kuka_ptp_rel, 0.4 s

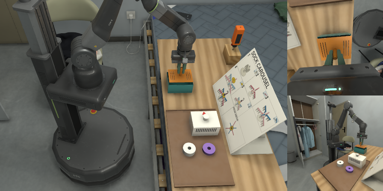R joints -26 40 92 0 49 -82, 513 153 446, 0 0 -100, -95 -32 0, 13. Torso joints 431. Base. Camera 625 -898 1448, -19 63 -76, 96 29 0

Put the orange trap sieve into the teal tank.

PTP_REL {A1 0.07, A2 0.67, A3 0.28, A4 0.00, A5 -0.95, A6 -0.07}
GRIP(7.0)
